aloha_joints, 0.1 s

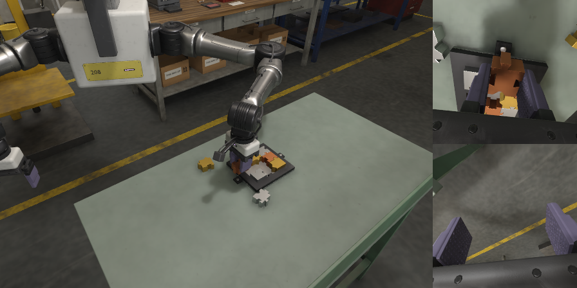R joints 86 47 -87 102 -92 90 -125, 529 -240 99, 0 0 -100, 0 -100 0, 94. L joints 85 63 -89 96 87 -87 -29, 526 398 74, 0 0 -100, -89 -46 0, 35. Torso joints 279. Base. Camera 1139 226 690, -75 12 -65, 16 99 0
[1.477, 1.093, -1.555, 1.680, 1.524, -1.511, -0.503, 0.38, 1.506, 0.825, -1.523, 1.786, -1.614, 1.579, -2.182, 1.00, 0.279, 0.000, 0.000, 0.000]

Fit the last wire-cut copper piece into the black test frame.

[1.499, 1.158, -1.593, 1.604, 1.540, -1.486, -0.646, 0.00, 1.507, 0.824, -1.523, 1.784, -1.614, 1.580, -2.183, 1.00, 0.279, 0.000, 0.000, 0.000]
